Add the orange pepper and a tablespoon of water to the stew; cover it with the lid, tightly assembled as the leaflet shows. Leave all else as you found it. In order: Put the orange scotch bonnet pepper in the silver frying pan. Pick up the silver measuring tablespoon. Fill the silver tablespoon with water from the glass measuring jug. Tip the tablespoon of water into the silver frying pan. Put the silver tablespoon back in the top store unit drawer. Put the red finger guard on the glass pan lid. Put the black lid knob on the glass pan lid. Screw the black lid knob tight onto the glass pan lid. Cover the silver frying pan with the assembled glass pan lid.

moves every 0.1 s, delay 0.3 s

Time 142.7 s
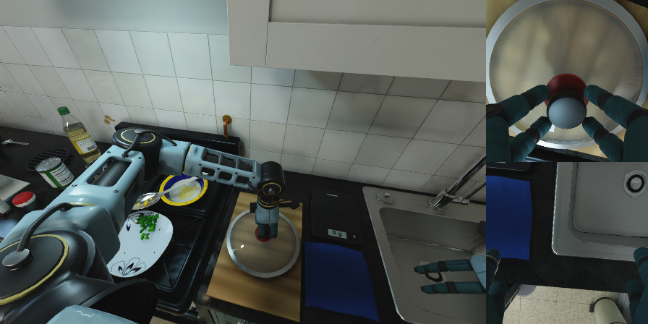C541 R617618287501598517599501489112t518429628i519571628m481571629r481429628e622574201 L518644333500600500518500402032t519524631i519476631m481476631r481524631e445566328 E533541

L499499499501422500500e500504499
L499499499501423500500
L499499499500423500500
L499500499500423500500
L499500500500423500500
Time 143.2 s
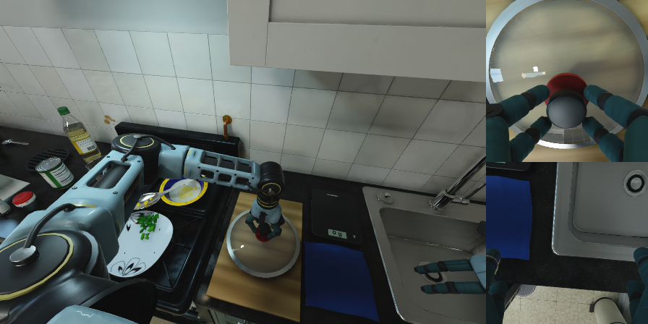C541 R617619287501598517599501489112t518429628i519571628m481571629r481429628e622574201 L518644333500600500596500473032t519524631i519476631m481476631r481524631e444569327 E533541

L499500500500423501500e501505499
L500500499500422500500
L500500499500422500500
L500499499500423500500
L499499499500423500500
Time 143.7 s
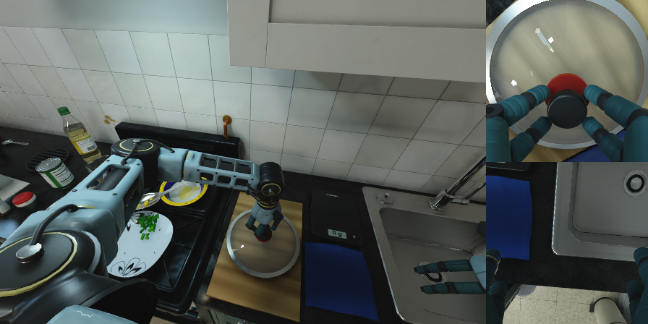C541 R617619287501598517599501489112t518429628i519571628m481571629r481429628e622574201 L518644333500600500568500573032t519524631i519476631m481476631r481524631e443572327 E533541

L499499499500423500500e500505499
L499500499500422500500
L499500499500422500500
L499500499500427500500
L499500499500447500500
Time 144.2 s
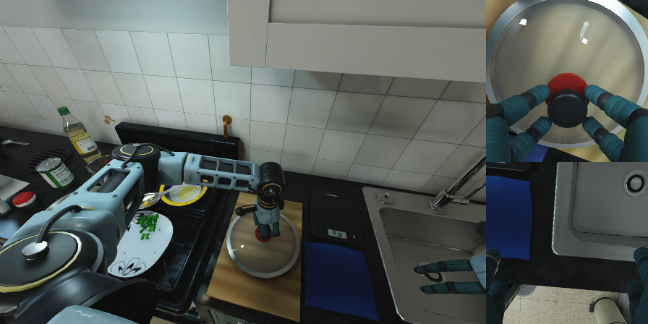C541 R617619287501598517599501489112t518429628i519571628m481571629r481429628e622574201 L518644333500600500465500594032t519524631i519476631m481476631r481524631e443574326 E533541

Lt500495500i500504500m500505500r500494500
hold
Lt500495500i500504500m500505500
Lt500497500i500504500m500504500r500497500
Lt500497499i500503499m500504499r500495498
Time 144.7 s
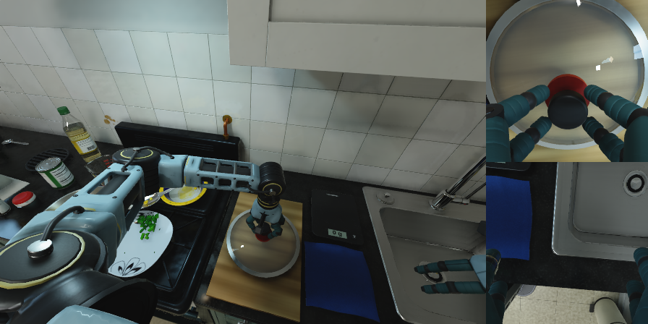C541 R617618287501598517599501489112t518429628i519571628m481571629r481429628e622574201 L518644333500600500405500531029t519522631i519477631m481478631r481522631e443576325 E533541

Lt500494497i500509497m500510496r500489496
Lt500491497i500512496m500514495r500485495
Lt500493498i500510497m500512496r500487496
Li500508497
Lt499495498i500507498m500510496r500489496
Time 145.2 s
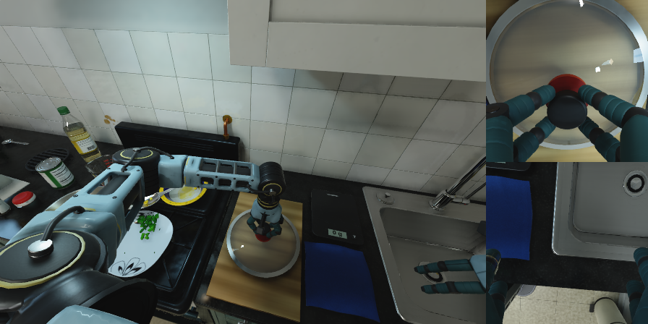C541 R617618287502598517599500489112t518429628i519571628m481571629r481429628e622574201 L518644333500600500405500530020t519518631i519482630m481482631r481519631e443576325 E533541

Lt499496499i500505499m500509497r500490497
Lm500508497r500491497
Lt500497499i500504498
L499500499500513500500i500504499m500507498r500492498
L499501499500536500500t500497499
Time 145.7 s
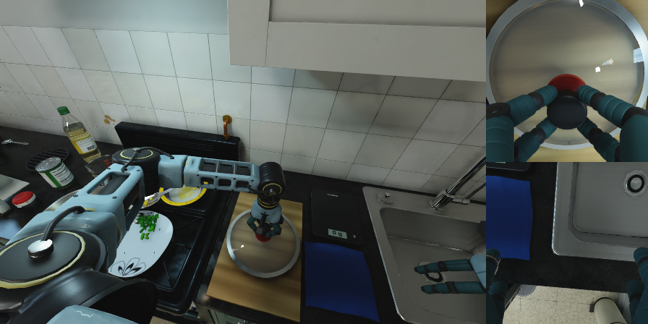C541 R617618287502598517599500489112t518429628i519571628m481571629r481429628e622574201 L518644333500600500405500530017t519517630i519483630m481482630r481518631e443576325 E533541

L499502499500558500500i500504499e502493502
L500503499500571500500r500492497
L500504499500576500500i500506498m500509497r500490497
L500504499500577500500t500496499i500507498m500510497r500489496
L500503499500577500500t500495498
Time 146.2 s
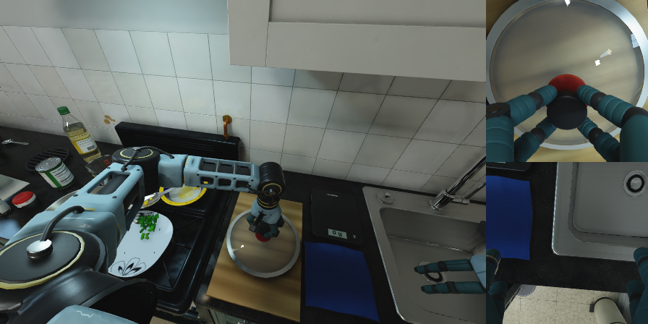C541 R617618287502598517599500489112t518429628i519571628m481571629r481429628e622574201 L518644333500600500419500558018t519517630i519483630m481482631r481518631e443576325 E533541

L499503499500578500500i500508497m500510496r500488495
L499503499500578500500
L499503499500578500500t499495498i500509497m500511496r500487495e504492503
L499503499500578500500t499493498i500511496m500514495r500485495
L500503499500578500500t499492497i500513495m500516494r500483493
